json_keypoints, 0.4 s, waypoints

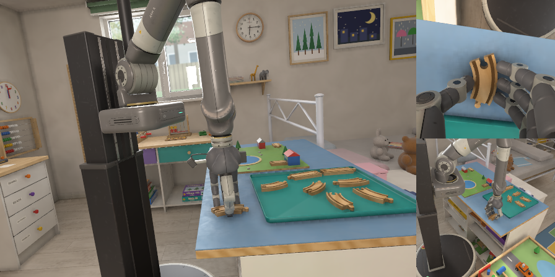R 385 -118 803, 0 0 -100, -38 93 0, 37, tips 0 -31 176, 30 25 178, 0 29 178, -30 25 178. Base. Camera 591 -783 1121, -34 92 -17, 94 33 -10
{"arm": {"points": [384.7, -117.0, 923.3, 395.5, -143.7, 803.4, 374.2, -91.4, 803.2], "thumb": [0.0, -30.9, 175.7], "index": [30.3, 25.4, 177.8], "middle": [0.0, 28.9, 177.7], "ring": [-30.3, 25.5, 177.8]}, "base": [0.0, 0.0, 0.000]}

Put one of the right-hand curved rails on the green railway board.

{"arm": {"points": [385.7, -113.8, 948.0, 393.3, -132.9, 828.1, 378.0, -95.2, 828.0], "thumb": [0.0, -21.4, 173.0], "index": [30.3, 20.9, 176.8], "middle": [0.0, 24.6, 176.7], "ring": [-30.3, 20.1, 176.8]}}
